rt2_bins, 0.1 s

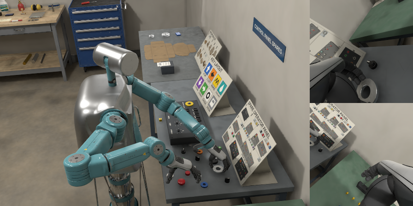R 308 -417 319, 0 0 -100, 100 0 0, 96, tips 15 -12 123, 21 106 124, 4 106 125. L 545 -66 33, 0 0 -100, -87 49 0, 52, tips 15 -12 125, 24 -79 125, 6 -80 126. Base. Camera 193 -1400 1304, 2 85 -53, 100 -6 -6

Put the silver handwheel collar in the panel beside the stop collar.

0 128 128 128 128 128 128 0 128 128 128 128 128 128 128 128 128 127 134 134 128 128 128 155 128 128 128 128 128 128 128 128 128 128 128 128
